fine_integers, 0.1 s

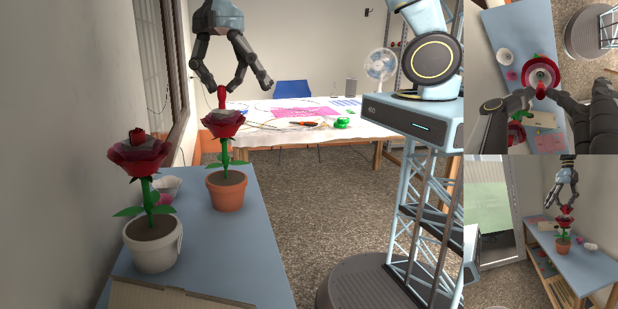R 639 58 1124, 0 0 -100, -94 34 0, 20, tips 0 -23 175, 30 108 170, 0 20 178, -30 106 170. Camera 721 787 1213, -13 -93 -34, -99 15 -4
63880,5787,112402,18053,-25678,61,1991,0,-2297,17533,3034,10780,17032,0,2024,17751,-3034,10597,17043

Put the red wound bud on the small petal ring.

63883,5770,112197,18086,-25709,46,491,0,-1975,17433,3034,11362,16577,0,1536,17562,-3034,10589,17046
